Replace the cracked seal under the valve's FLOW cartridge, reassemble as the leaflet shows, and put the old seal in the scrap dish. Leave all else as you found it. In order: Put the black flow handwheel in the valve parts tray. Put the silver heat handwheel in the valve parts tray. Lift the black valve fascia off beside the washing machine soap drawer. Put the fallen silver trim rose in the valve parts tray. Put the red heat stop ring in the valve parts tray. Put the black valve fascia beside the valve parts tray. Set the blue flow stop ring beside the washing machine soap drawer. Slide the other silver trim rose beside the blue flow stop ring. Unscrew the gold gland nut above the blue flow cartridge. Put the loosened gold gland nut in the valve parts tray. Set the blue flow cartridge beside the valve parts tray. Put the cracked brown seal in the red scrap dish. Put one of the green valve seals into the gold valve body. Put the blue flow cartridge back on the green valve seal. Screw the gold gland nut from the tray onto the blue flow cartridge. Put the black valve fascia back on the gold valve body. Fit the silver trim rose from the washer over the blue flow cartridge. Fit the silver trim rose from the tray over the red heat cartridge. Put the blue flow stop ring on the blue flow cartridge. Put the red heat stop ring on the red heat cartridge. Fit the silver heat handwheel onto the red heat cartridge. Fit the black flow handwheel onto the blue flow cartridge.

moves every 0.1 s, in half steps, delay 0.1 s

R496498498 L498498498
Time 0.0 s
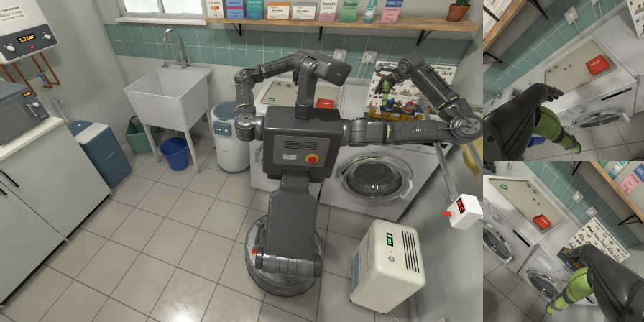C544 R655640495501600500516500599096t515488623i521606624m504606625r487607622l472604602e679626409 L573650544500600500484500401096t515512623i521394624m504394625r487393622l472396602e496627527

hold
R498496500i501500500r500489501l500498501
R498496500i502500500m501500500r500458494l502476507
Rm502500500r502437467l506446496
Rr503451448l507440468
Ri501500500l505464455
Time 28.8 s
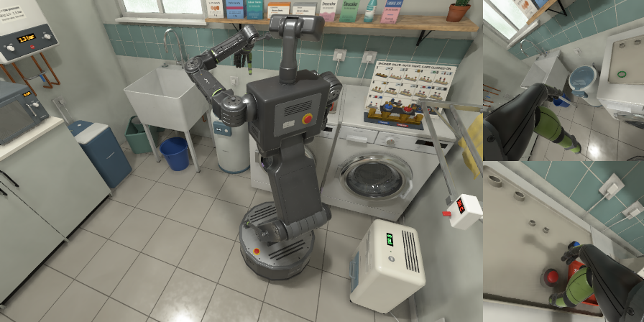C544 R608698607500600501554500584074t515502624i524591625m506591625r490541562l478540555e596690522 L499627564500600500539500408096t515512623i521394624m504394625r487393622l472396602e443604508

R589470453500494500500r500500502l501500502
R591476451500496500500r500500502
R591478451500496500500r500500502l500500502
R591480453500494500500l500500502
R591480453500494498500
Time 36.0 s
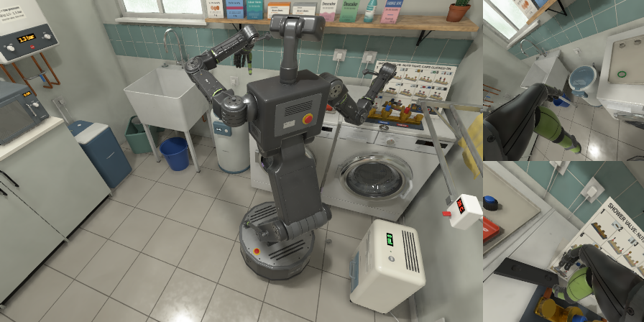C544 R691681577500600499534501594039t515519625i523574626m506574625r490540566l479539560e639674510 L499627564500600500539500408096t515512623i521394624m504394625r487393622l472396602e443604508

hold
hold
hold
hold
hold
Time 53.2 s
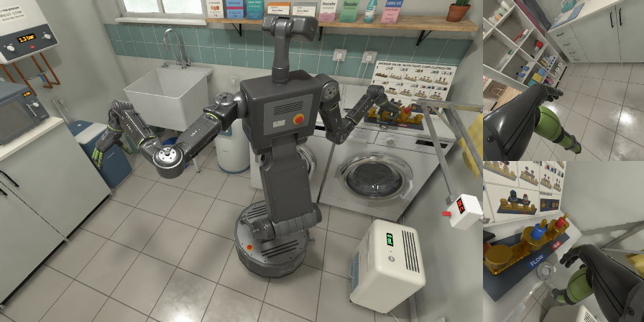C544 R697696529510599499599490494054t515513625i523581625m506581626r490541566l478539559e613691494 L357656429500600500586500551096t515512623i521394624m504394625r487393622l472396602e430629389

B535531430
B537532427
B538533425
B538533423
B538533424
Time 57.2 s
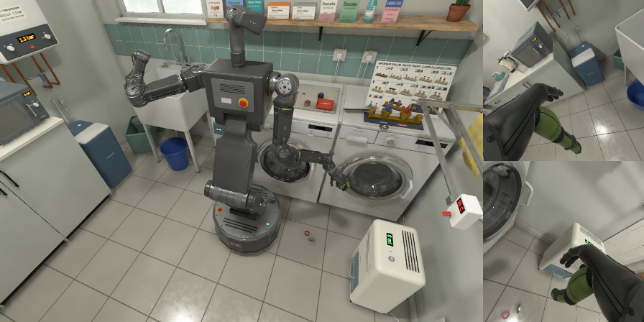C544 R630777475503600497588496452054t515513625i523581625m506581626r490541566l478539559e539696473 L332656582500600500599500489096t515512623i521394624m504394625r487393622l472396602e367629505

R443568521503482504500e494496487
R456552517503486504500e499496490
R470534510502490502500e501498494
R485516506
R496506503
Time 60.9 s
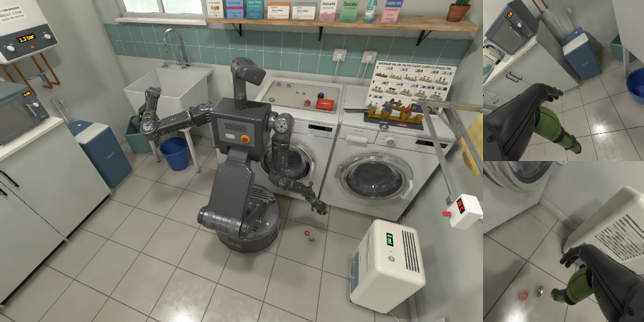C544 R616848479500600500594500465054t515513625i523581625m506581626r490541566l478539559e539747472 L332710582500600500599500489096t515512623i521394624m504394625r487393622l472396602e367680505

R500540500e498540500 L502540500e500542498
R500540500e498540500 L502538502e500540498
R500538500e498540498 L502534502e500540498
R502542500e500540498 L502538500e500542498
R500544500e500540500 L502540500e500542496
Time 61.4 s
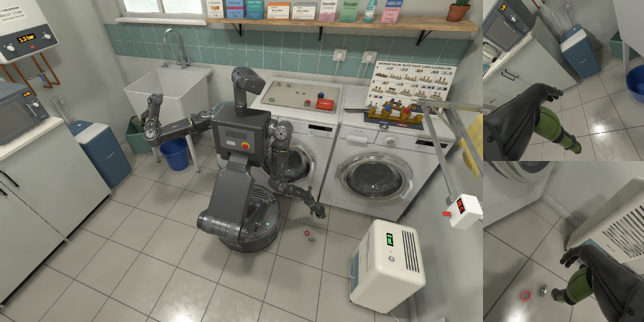C544 R616859479500600500594500465054t515513625i523581625m506581626r490541566l478539559e539758472 L332722582500600500599500489096t515512623i521394624m504394625r487393622l472396602e367692505

R500540502e498540500 L502538500e500542498
R500538502e498540498 L502538502e500540498
R502538500e498540498 L502536502e500540498
R502544498e500542500 L504540500e500542498
R500542500e498542500 L504538500e500542498
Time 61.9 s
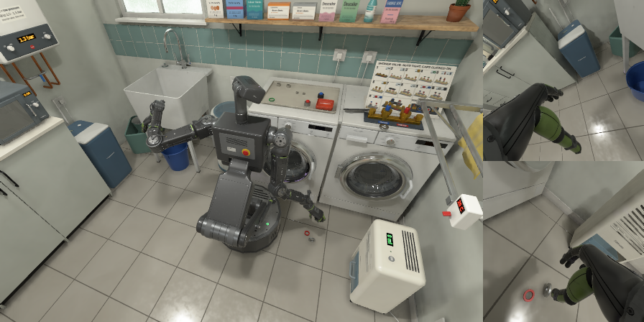C544 R616871479500600500594500465054t515513625i523581625m506581626r490541566l478539559e539770472 L332733582500600500599500489096t515512623i521394624m504394625r487393622l472396602e367703505

R500540500e498542498 L502540500e500544498
R500540500e498540498 L502538502e500544498
R500542500e500540500 L502538502e500540498
R502542500e500540500 L502538500e500540496
R502540500e500540498 L502538500e500542496
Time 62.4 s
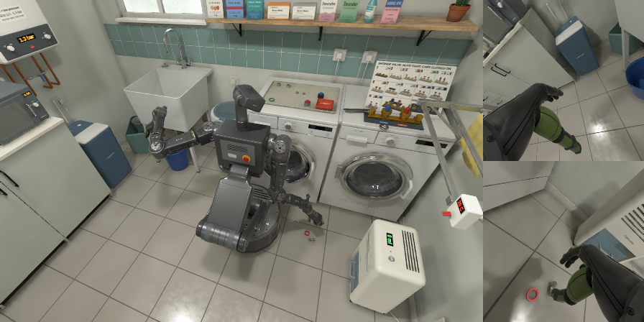C544 R616882479500600500594500465054t515513625i523581625m506581626r490541566l478539559e539781472 L332744582500600500599500489096t515512623i521394624m504394625r487393622l472396602e367714505

R500540502e498540498 L502538500e500542498
R500536500e497540496 L502534502e500542498
R500532500e493538493 L502530502e500540500
R500524500e493532491 L502522500e500534500
R500518500e497520496 L502516500e500522498
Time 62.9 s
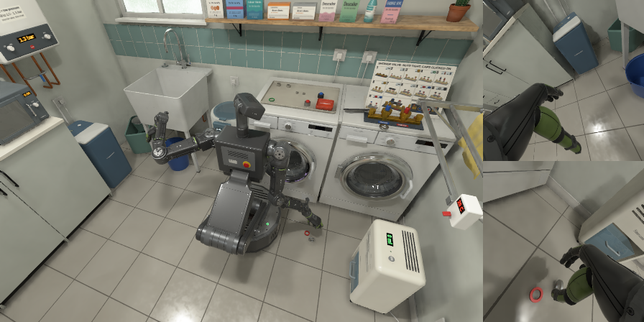C544 R616892480500600500594500465054t515513625i523581625m506581626r490541566l478539559e538792472 L332754582500600500599500489096t515512623i521394624m504394625r487393622l472396602e367726505

R500512500e500512500 L502510502e500512498
Re502504500 L502504502
L502500500
R502502500
hold
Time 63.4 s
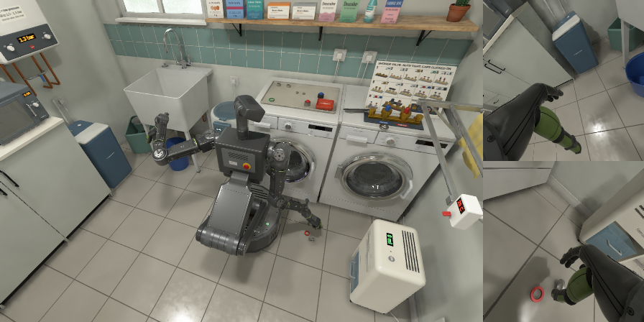C544 R616894479500600500594500465054t515513625i523581625m506581626r490541566l478539559e538795471 L332756582500600500599500489096t515512623i521394624m504394625r487393622l472396602e367729506

hold
R500500498500492500500t500505500i500495500m500495500
R499500496498484500500
R497500494496478500500t500505500i500495500m500495500
R497500492494472497500t500505500i500495500m500495500
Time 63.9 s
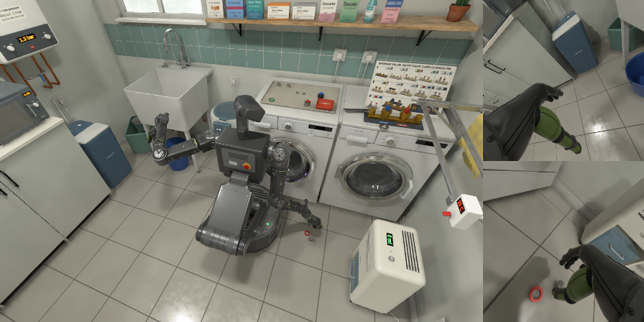C544 R616894479501600499596499473045t515517625i523577625m506577626r490541566l478539559e538795469 L332756582500600500599500489096t515512623i521394624m504394625r487393622l472396602e367729506

R497500492494468497500t500503499i500498500m500498499
R495500489494468497500t501512497i500494499m500494498r500500498l501501499
R497500490494468497500t501506499i500497499m500497499r500500499l501500500
R497500490494468497500t501512498i499493499m500493499r500500497l500500498
R497500492494468497500t499495501i500502500m500502501r500500501l500500501
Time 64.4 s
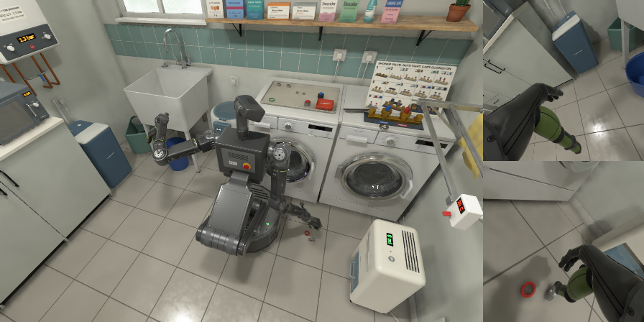C544 R615894476505600493600496503028t516527623i523570625m506570624r490541565l479539559e539792462 L332756582500600500599500489096t515512623i521394624m504394625r487393622l472396602e367729506

R497500490495468495500i500503501
R497500490495468495500
R495500489494468497500
R497498490494470497500
R497498492494468497500
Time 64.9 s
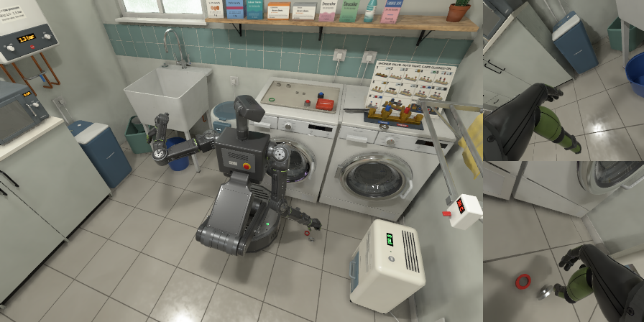C544 R614894473511599490594494534035t514522624i523572625m506572625r490541566l479539560e540790458 L332756582500600500599500489096t515512623i521394624m504394625r487393622l472396602e367729506

R497500490494468497500
R497500490494468497500
R497500492494468497500
R497500490494468497500
R497498490494468497500
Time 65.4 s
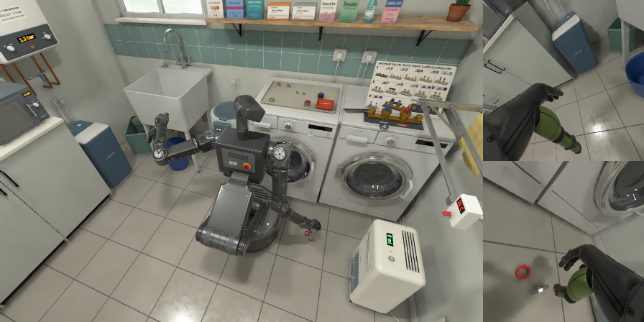C544 R613893471517598488579494561035t514522624i523572625m506572625r490541566l479539560e541789455 L332756582500600500599500489096t515512623i521394624m504394625r487393622l472396602e367729506

R495498489494468497500
R495500489494470497500
R497500490494468497500
R497500490494468497500
R498500488494468497500
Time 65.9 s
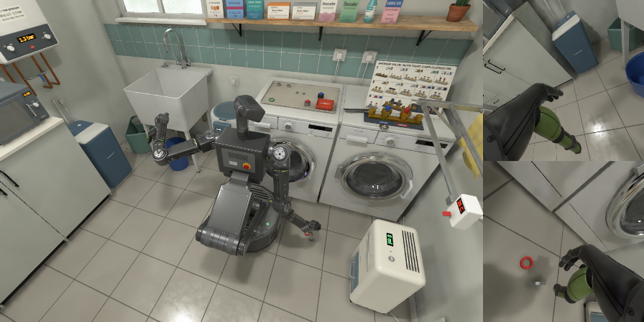C544 R613893468524597489556496582035t514522624i523572625m506572625r490541566l479539560e545788453 L332756582500600500599500489096t515512623i521394624m504394625r487393622l472396602e367729506

R497500490494470497500
R497498492494472497500
R497500494496478500500
R499500494496484500500
R500500498498492500500
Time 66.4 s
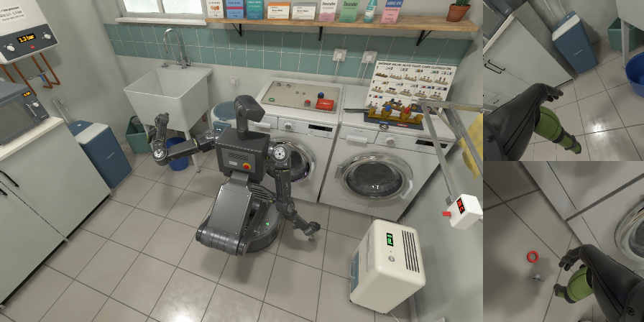C544 R612893465528595490534499594035t514522624i523572625m506572625r490541566l479539560e549786451 L332756582500600500599500489096t515512623i521394624m504394625r487393622l472396602e367729506

hold
hold
R502500500500500500500
hold
hold
hold
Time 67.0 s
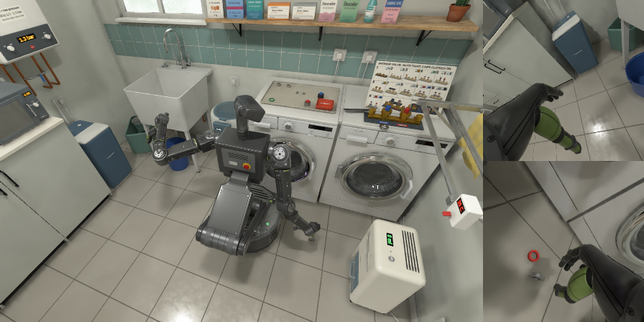C544 R612893465529595491532500595035t514522624i523572625m506572625r490541566l479539560e550786451 L332756582500600500599500489096t515512623i521394624m504394625r487393622l472396602e367729506

hold
R498500500
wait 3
R500504500e496508503 L502502500
R500518500e496520503 L502516500e500520496
R500534502e500534502 L502532502e500534496
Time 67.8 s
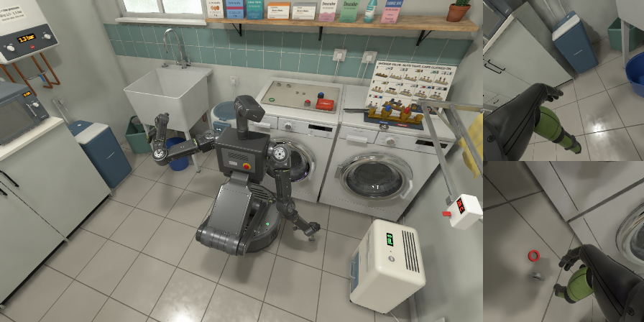C544 R612893465529595491532500595035t514522624i523572625m506572625r490541566l479539560e550787452 L332757582500600500599500489096t515512623i521394624m504394625r487393622l472396602e367729506

R502544500e505544505 L502544502e502542496
R500550500e509548511 L502548500e503544494
R500544500e503542504 L502540500e502542496
R500538500e498538498 L500534502e500540498
R500528500e491532489 L500526502e500536500
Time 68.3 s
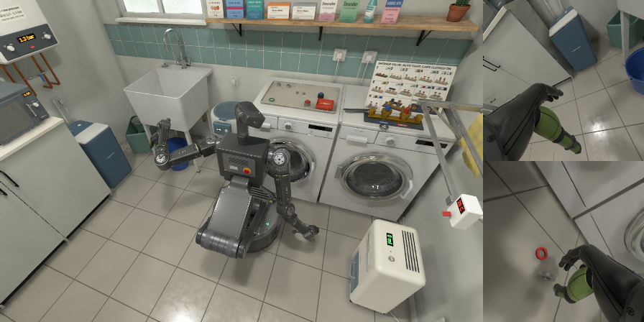C544 R612905465529595491532500595035t514522624i523572625m506572625r490541566l479539560e551798454 L332768582500600500599500489096t515512623i521394624m504394625r487393622l472396602e367740505

R500514500e491520489 L502512500e500524500
R500502500
hold
hold
hold
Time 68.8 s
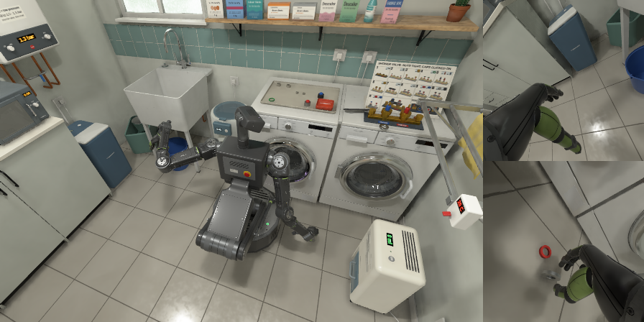C544 R612909465529595491532500595035t514522624i523572625m506572625r490541566l479539560e549802452 L332772582500600500599500489096t515512623i521394624m504394625r487393622l472396602e367745506

R502510502500498500500
R499520506
R499522508500498500500
R499518506
R500510504
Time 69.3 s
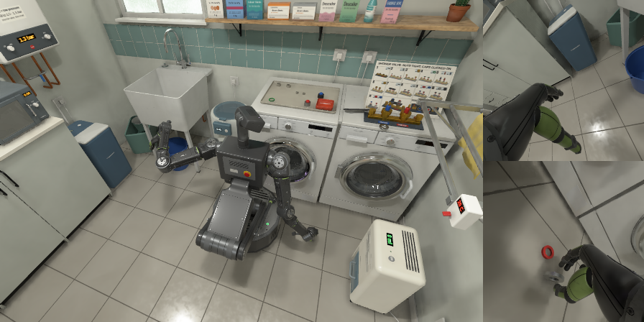C544 R612912466529595491531500595035t514522624i523572625m506572625r490541566l479539560e552805456 L332772582500600500599500489096t515512623i521394624m504394625r487393622l472396602e367745506

hold
hold
R500500500t501504500i500495500m500496500
R500502500
Rt500504500i500495500m500496500
R500498500t500503500i500495500m500496500
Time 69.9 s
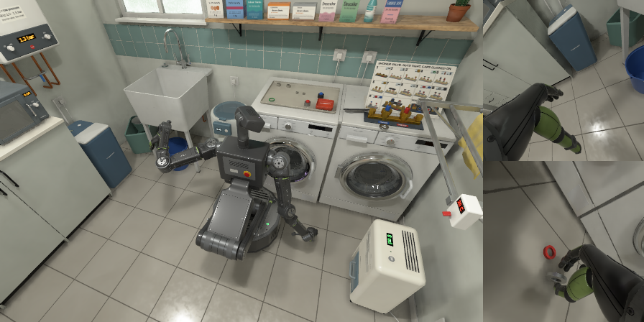C544 R612914466529595491530500595029t515525624i523569625m506569625r490541566l479539560e553805457 L332772582500600500599500489096t515512623i521394624m504394625r487393622l472396602e367745506

Rt500503500i500495500m500496500
Rt500503500i500495500m500496500
Rt500503500i500495500m500496500
Rt500503500i500495500m500496500
Rt500503500i500494500m500495500
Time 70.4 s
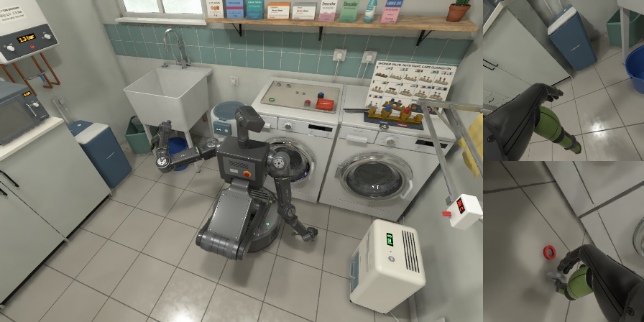C544 R612913466529595491531500595018t515529624i523561626m506563625r490541566l479539560e553805457 L332772582500600500599500489096t515512623i521394624m504394625r487393622l472396602e367745506

Rt500498500i500494500m500495500
Ri500494499m500495500
Ri500494499m500495500
Ri500496500m500495500
Rm500495500
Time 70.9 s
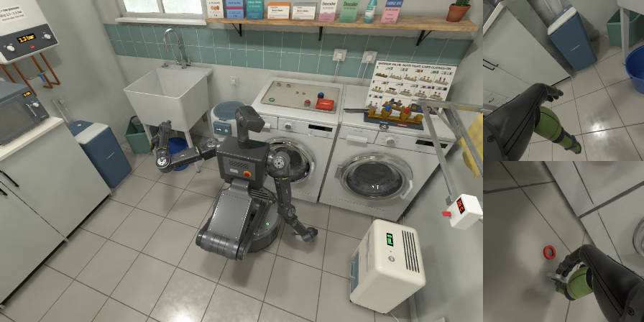C544 R612913466529595491531500595010t515528624i523552625m506556625r490541566l479539560e553805457 L332772582500600500599500489096t515512623i521394624m504394625r487393622l472396602e367745506

Rt500504500m500499500
Rt501511498i499496498m500497498r500500498l500500498
R500492500t500503500i500500499m500498500r500499500l501500500
R502476500t500505499i499496499m500496499
R500466500t501511497i498492498m499493497r500500497l500500498
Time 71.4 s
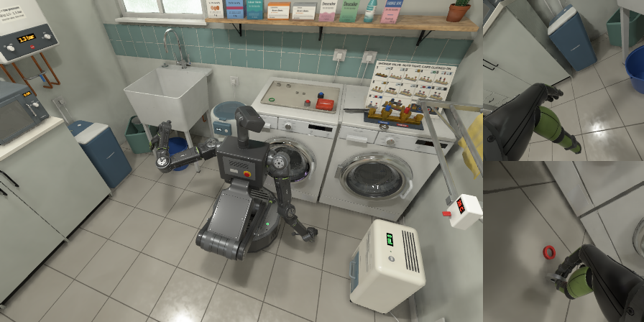C544 R612913466529595491530500595005t515531624i524551625m506552625r490540565l479539559e553805456 L332772582500600500599500489096t515512623i521394624m504394625r487393622l472396602e367745506

R500466500t501516495i497490496m499492495r500500497l500500497
R500474500r500500497
Rt502518495i498491496m500492496r500500497l501501498
R500496500l501501498
Rr500500497l501501498
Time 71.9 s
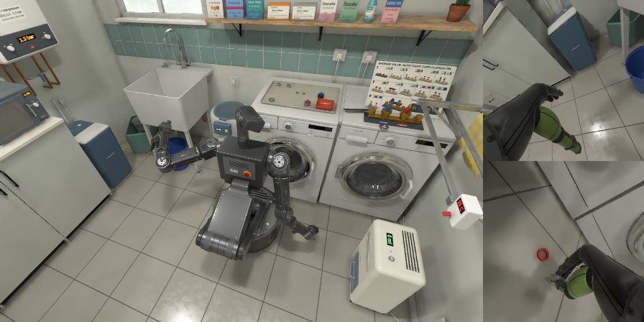C544 R612906466529595491530500595003t515531624i523549625m506550625r490540562l479540556e548801449 L332772582500600500599500489096t515512623i521394624m504394625r487393622l472396602e367745506

Rr500501497l500500498
L502496502
R500494500m498491495r500501498l500500498 L502492502
R500488500e498490502 L502486500e500488496
R500480500e499482506 L502480500e503478494
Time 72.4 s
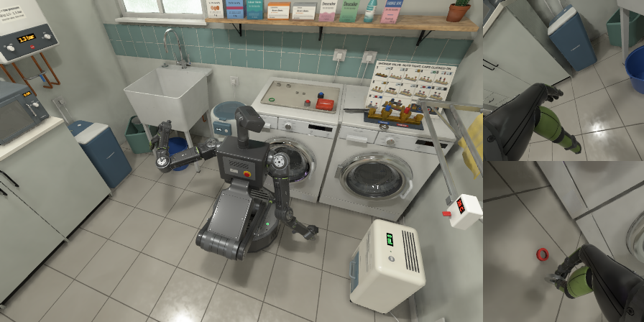C544 R612905466529595491530500595003t515532624i524549625m508550625r490541558l479540553e547800448 L332772582500600500599500489096t515512623i521394624m504394625r487393622l472396602e367744506

R502474502r500501499l500501499e499474506 L502474502e502474496
R500470500e500470502 L500468500e500470496
R500464500e500464500 L500460500e500464496
R500458500m497491495r499501499e499458496 L502456500e500460498
R502452500e495454491 L502450502e500460498
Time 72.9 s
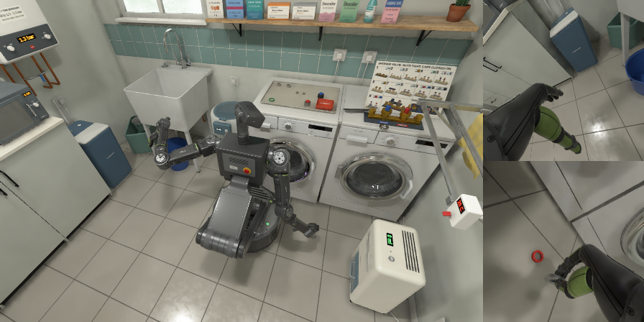C544 R612898466529595491530500595003t515532624i524549625m508550625r490542557l478541551e547793449 L332764582500600500599500489096t515512623i521394624m504394625r487393622l472396602e367736506

R500450500e495454491 L502450502e500460500
R500456500e496456498 L502454500e500460498
R500460500e500460502 L502458500e502460496
R500458502e498460500 L502458500e500460496
R502456502t503518494e498458498 L502456502e500460496
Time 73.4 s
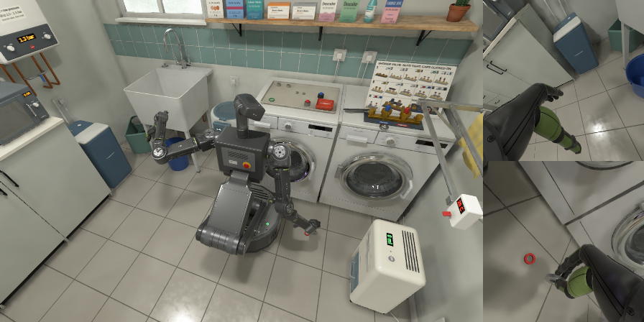C544 R612885466529595491530500595003t515532624i524549625m506550625r490542556l478541551e547781447 L332751582500600500599500489096t515512623i521394624m504394625r487393622l472396602e367725506

R500462500e500462502 L502460502e500462496
R500462500e500460502 L502458500e500462496
R500462500e500462502 L502460500e502462496
R502458500e498460500 L502458500e500462496
R502458500e498460500 L502458502e500462496
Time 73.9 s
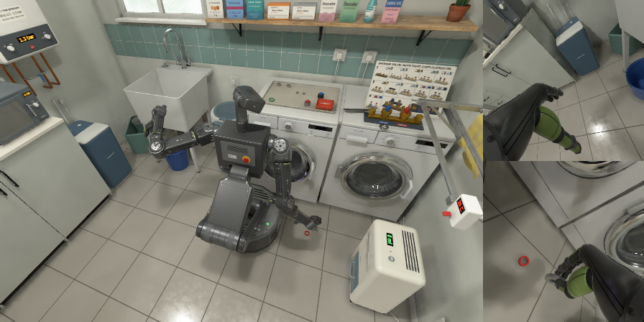C544 R612874466529595491530500595003t516532624i524549625m506550625r490542556l478541551e547769447 L332740582500600500599500489096t515512623i521394624m504394625r487393622l472396602e367714506

R500462500e500460500 L502460502e500462496
R500462500e500462502 L502460502e502462496
R502460502e500460502 L502460500e502462496
R500458502e498458498 L502456500e500460496
R500458500e498458498 L502456500e500460496
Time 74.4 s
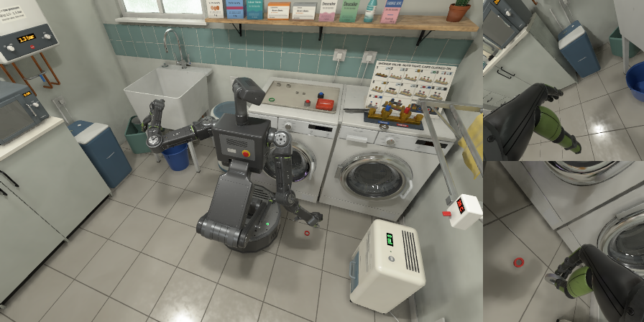C544 R612863466529595491530500595003t516532624i524549625m506550625r490542556l478541551e547758447 L332729582500600500599500489096t515512623i521394624m504394625r487393622l472396602e366703506

R500460500e500460500 L502458500e500462496
R502462500e500462502 L502460502e502462496
R502460500e500462502 L502460502e500462496
R500462500e500462502 L502460502e502462496
R500462500e500462502 L502460500e502462496
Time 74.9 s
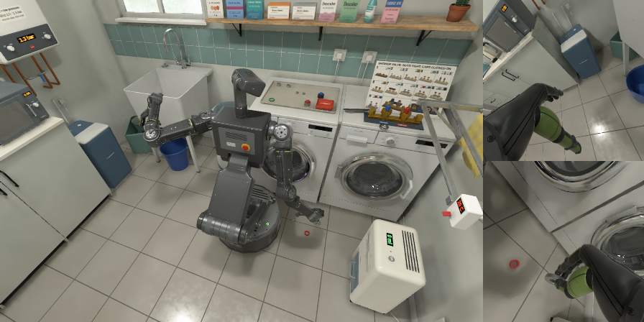C544 R612852466529595491530500595003t516532624i524549625m506550625r490542556l478541551e547747447 L332718582500600500599500489096t515512623i521394624m504394625r487393622l472396602e366692506

R502458502e498460498 L502456500e500462496
R502458502e498460498 L502456500e500462496
R500462500e498460500 L502460502e500462496
R500464500e500462502 L502462502e502462496
R500464500e500462502 L504462500e502464496
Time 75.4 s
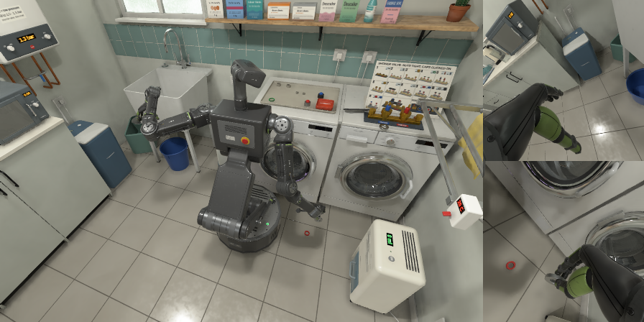C544 R612841466529595491530500595003t516532624i524549625m506550625r490542556l478541551e547736447 L332707582500600500599500489096t515512623i521394624m504394625r487393622l472396602e366681506

R502460500e498460500 L504458500e502462496
R502460500e498462500 L502460500e500462496
R500462500e498462500 L502460502e500464496
R500460502e498460500 L502458502e500462498
R502460502e500460500 L502458502e500462496
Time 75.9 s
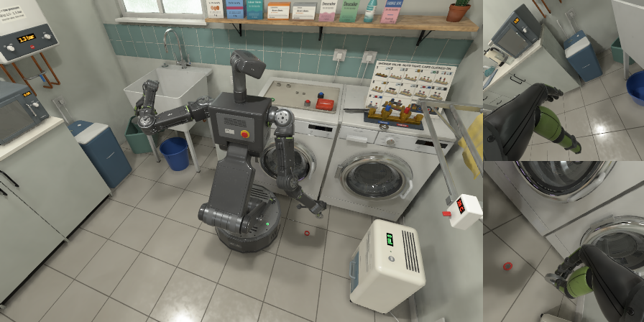C544 R612831466529595491530500595003t516532624i524549625m506550625r490542556l478541551e547726447 L332697582500600500599500489096t515512623i521394624m504394625r487393622l472396602e367670506

R502462500e500462502 L502460500e502462496
R500462500e500462500 L502460500e502462496
R500460500e498460500 L502458500e502462496
R502460500m499492496e498460500 L502458502e500462496
R502462502e500462500 L504460502e500462496
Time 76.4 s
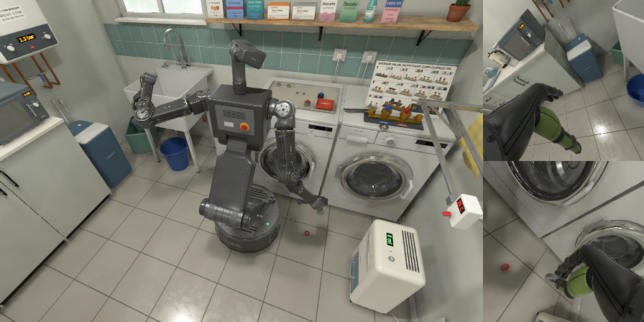C544 R612820466529595491530500595003t516532624i524549625m506550625r490542556l478541551e547715447 L332686582500600500599500489096t515512623i521394624m504394625r487393622l472396602e367659506

R502460500e500460500 L504460502e500462496
R500462500e500462502 L502462500e502464496
R500466500e501464506 L502464500e503464494
R502472502e504468513 L502470500e503464494
R502478502e503476508 L502476502e502474496
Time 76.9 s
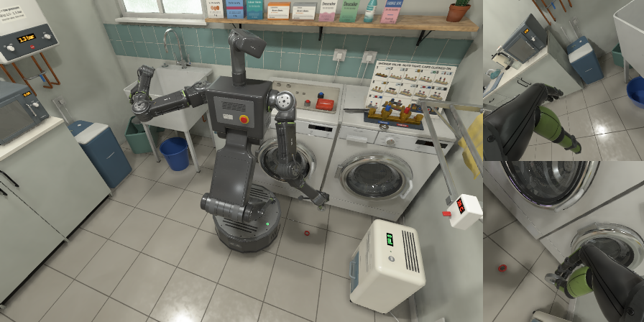C544 R611809466529595491530500595003t516532624i524549625m505550625r490542556l478541551e547705448 L332676582500600500599500489096t515512623i521394624m504394625r487393622l472396602e367649506

R502484500e500484502 L502482502e500486496
Re498492498 L502490500e500494498
R500496500
hold
hold
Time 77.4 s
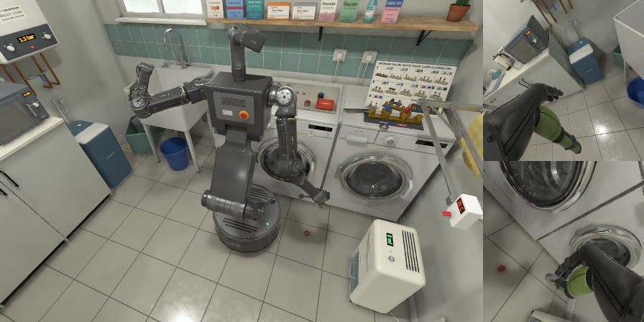C544 R612806466529595491530500595003t516532624i524549625m505550625r490542556l478541551e548701449 L332673582500600500599500489096t515512623i521394624m504394625r487393622l472396602e367645505

L504496502
hold
R507496505500502498500
R519488512505508495500
R531476522511516491500
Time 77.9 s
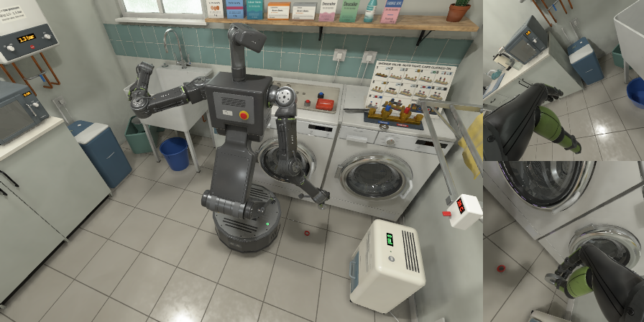C544 R612806467530595491531499595003t516532624i524549625m505550625r490542556l478541551e547701449 L332672582500600500599500489096t515512623i521394624m504394625r487393622l472396602e367645506

R541466529515522490500
R547460530516526488500
R549458528518526486500
R549454524518528486500
R552450521518530486500
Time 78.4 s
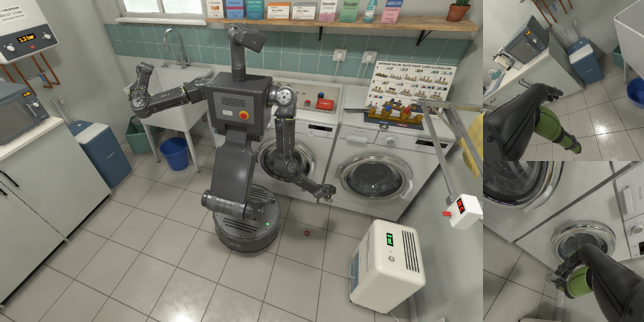C544 R623797474538592497548482586003t516532624i524549625m505550625r490542556l478541551e543703451 L332672582500600500599500489096t515512623i521394624m504394625r487393622l472396602e367645506

R550448516520528488500
R551444514520528488500
R549444512520528488500t502518494i496490496
R549442508520528488500
R550438506520528488500
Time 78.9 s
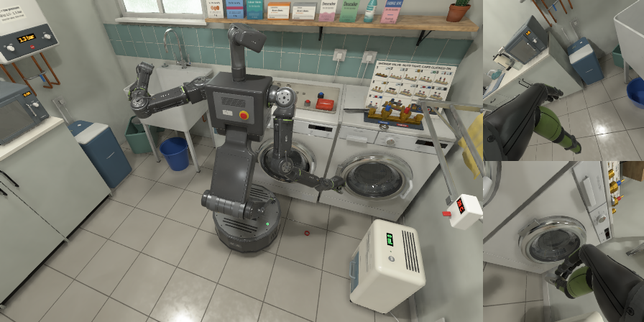C544 R637782479549587502566462565003t516532624i524549625m505550625r490542556l478541551e539705455 L332672582500600500599500489096t515512623i521394624m504394625r487393622l472396602e367645506

R550432506520528488500
R550432504519528490500
R552428503521528491500
R556422505521528491500
R558416507521526493500
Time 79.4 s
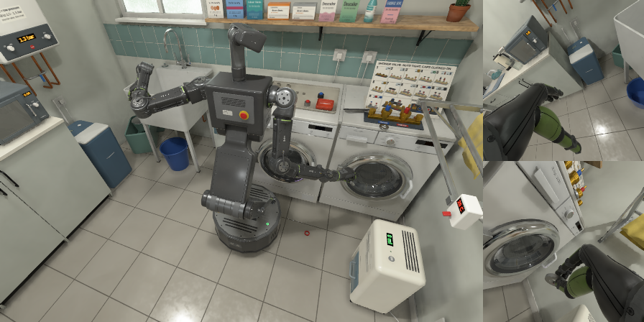C544 R651763480558581505575444536003t515532624i523549625m505550625r490542556l478541551e537706458 L332672582500600500599500489096t515512623i521394624m504394625r487393622l472396602e367645506

R557416511519524494500
R557416515517520494500
R556416521515516496500e542490483
R557414525510514497500e554484474
R553418529508510499500e559482477
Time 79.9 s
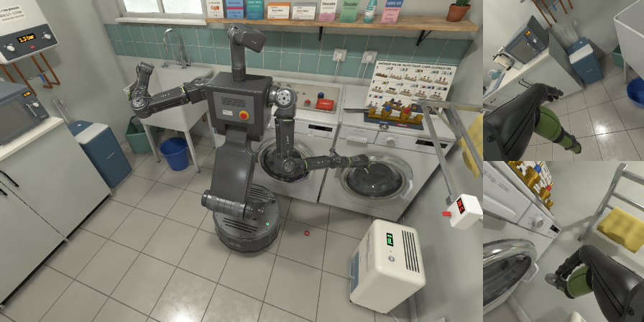C544 R666740484563577507576436510003t515532624i523549625m505550625r490542556l478541551e545706456 L332672582500600500599500489096t515512623i521394624m504394625r487393622l472396602e367645505

R550418535506506499500t501518494e561480479
R547416540504504499500e567476480
R543416544502502500500e571472483
R536418549502498502500e570470487
R531418554500496504500
